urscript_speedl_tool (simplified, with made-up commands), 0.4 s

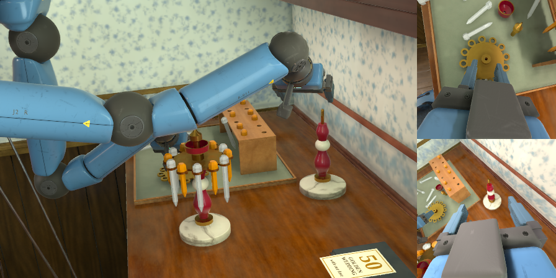R 197 326 1076, 29 61 74, 93 0 -36, 94. L -132 548 1302, 12 74 66, 98 0 -18, 41. Base. Camera 637, -3 36 93, 100 8 0

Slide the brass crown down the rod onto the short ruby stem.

right: speedl(in_tool([0.000, 0.000, 0.000, 0.00, 0.00, 0.00]), a=5)
right: rq_move(0)
left: speedl(in_tool([-0.001, 0.001, 0.044, 0.00, 0.00, 0.00]), a=5)
left: rq_move(144)
set_base([0.000, 0.000, 0.000])
